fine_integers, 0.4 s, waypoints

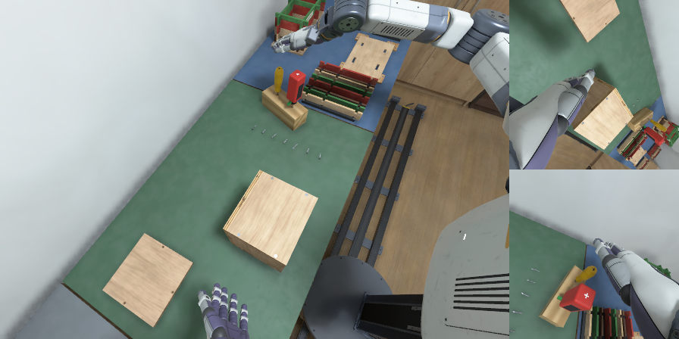R 582 -435 266, 1 3 -100, 95 -30 0, 29, tips 55 104 74, 27 143 97, 4 153 102, -17 145 97, -40 123 85. L 432 169 288, 19 -97 -15, -36 -21 91, 28, tips 55 -104 75, 26 -140 102, 5 -153 102, -18 -144 98, -40 -123 85. Base. Camera 376 175 773, 26 -40 -88, -87 -49 -3
58167,-43523,26550,-25205,-18399,-335,2908,5526,10412,7424,2680,14344,9705,437,15297,10235,-1744,14490,9719,-4009,12279,8456,43218,16941,28837,17302,-1871,4391,2794,5521,-10354,7475,2611,-13955,10178,475,-15340,10211,-1779,-14450,9799,-3962,-12295,8535,0,0,0

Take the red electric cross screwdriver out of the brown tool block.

58453,-44668,26401,-25328,-18556,12,2902,5530,10361,7462,2675,14342,9708,444,15292,10176,-1739,14510,9680,-4006,12281,8453,43206,16962,28854,17300,-1875,4393,2736,5524,-10357,7466,2623,-14166,9856,456,-15335,10168,-1783,-14453,9794,-3965,-12292,8539,3,-9,-1
